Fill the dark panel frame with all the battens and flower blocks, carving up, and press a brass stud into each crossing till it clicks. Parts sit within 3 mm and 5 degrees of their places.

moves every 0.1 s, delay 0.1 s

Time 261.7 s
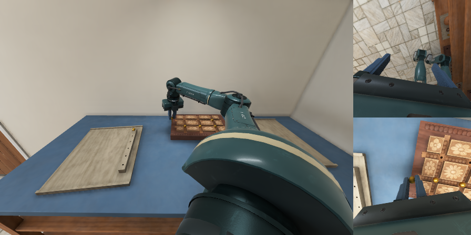C530 R497593416492598519593500537016e554546354 L405584209500600500555500584110e405542135 E443530

R562501525
R561502525500500500500
R556501523
R548502519
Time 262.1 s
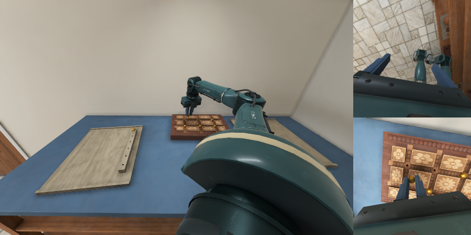C530 R524594427492598519593500537016e563544350 L405584209500600500555500584110e405542135 E443530

R535503514
R524504510
R512506505
R504507501
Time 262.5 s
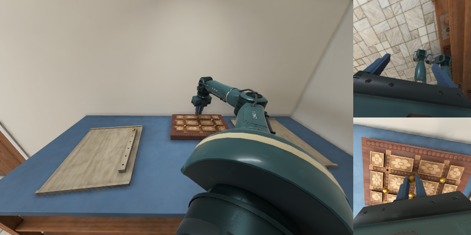C530 R538595432492598519593500537016e564544349 L405584209500600500555500584110e405542135 E443530

R500506500
R500505500
hold
R500501500
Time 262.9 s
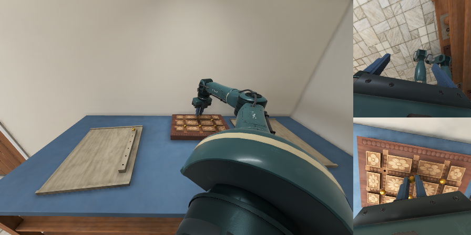C530 R538598432493598519593500537016e565544349 L405584209500600500555500584110e405542135 E443530

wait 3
R500504500
R500509500
R500510500
R500509500
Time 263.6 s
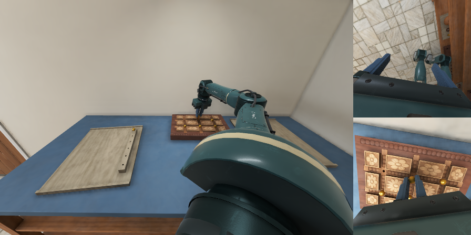C530 R538600432493598520593500537016e564544349 L405584209500600500555500584110e405542135 E443530

R500510500
R500510500
R500507500
hold
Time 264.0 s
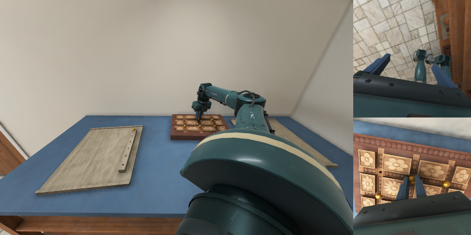C530 R538604432493598519593500537016e564545349 L405584209500600500555500584110e405542135 E443530

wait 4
R500499500
hold
hold
hold
R500500500500500500510
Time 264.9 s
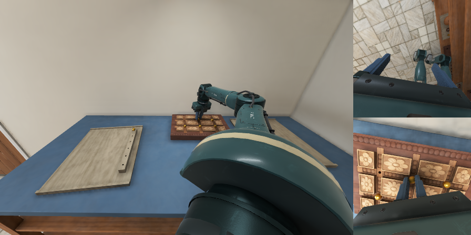C530 R538605432493598520593500537016e564545349 L405584209500600500555500584110e405542135 E443530

R500500500500500500507
hold
hold
R499497501
R499491501
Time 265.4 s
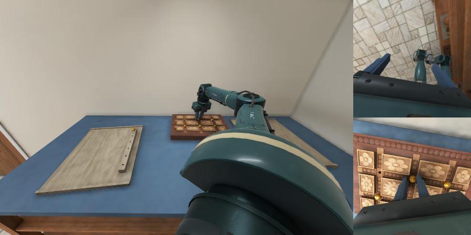C530 R538605432493598520593500537023e564545349 L405584209500600500555500584110e405542135 E443530

R499490501500500500477
R500494501
R500500501
R500506500
